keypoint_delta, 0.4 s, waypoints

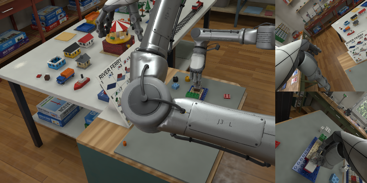R 265 865 1204, 0 100 0, -37 0 -93, 13, tips 16 34 134, 25 63 135, 7 63 136, -11 44 71. L -65 358 765, 0 100 0, 91 0 -42, 104, tips 9 10 133, 25 -112 135, 6 -113 135, -11 -113 131. Base. Camera 957, -4 60 80, 100 6 0

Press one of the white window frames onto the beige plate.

R500495501496500488505500511t503529488i497485494m498486493r500500495 L500500500 B500500500
